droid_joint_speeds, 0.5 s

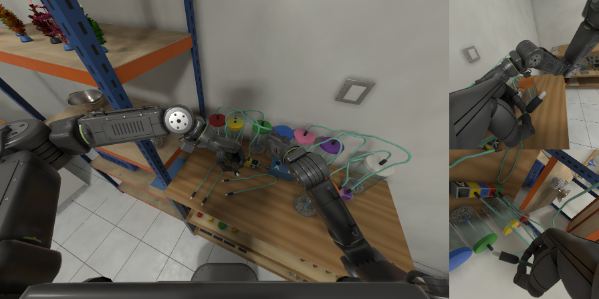R joints 9 30 -17 136 7 -62 -71, 523 -190 300, 90 -41 -15, 36 89 -27, 0, tips 15 30 90, 16 44 92, 6 38 53, -8 36 47, -18 35 43. L joints 87 40 -89 116 117 -45 -5, 368 -30 313, -39 -24 -89, -24 96 -15, 0, tips 15 -30 90, 16 -44 92, 6 -38 53, -9 -37 47, -19 -36 42. Torso joints 854. Base. Head 0 49. Camera 132 -1 672, 66 0 -75, 0 -100 0

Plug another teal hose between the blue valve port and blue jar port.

[0.17, 0.10, 0.18, -0.24, 0.43, 0.15, 0.03, 0.99, 0.000, 0.000, 0.000, 0.000, 0.000, 0.000, 0.000, 0.000, 0.000, 0.000, 0.000, 0.000, 0.000, 0.000, 0.000, -0.43, -0.12, 0.07, -0.26, 0.04, -0.03, -1.09, 1.00, 0.002, -0.002, -0.002, 0.002, 0.000, -0.002, 0.000, 0.000, 0.000, 0.000, 0.000, 0.000, 0.000, 0.000, 0.000, 0.000, 0.000, 0.000, 0.000, 0.00, 0.00]
